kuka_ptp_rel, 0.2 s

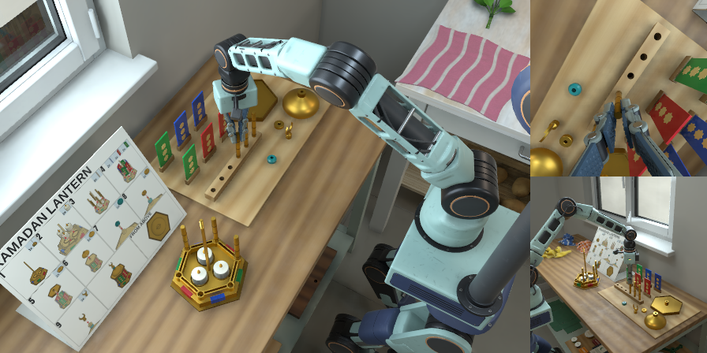R joints -19 47 -35 85 29 58 18, 596 -29 124, 0 0 -100, 65 76 0, 10. Torso joints 343. Base. Camera 70 757 1242, 29 -51 -81, -87 -50 1

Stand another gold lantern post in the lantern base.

PTP_REL {A1 -0.38, A2 -1.82, A3 -0.74, A4 -0.82, A5 -1.19, A6 2.43, A7 0.82}
GRIP(0.0)
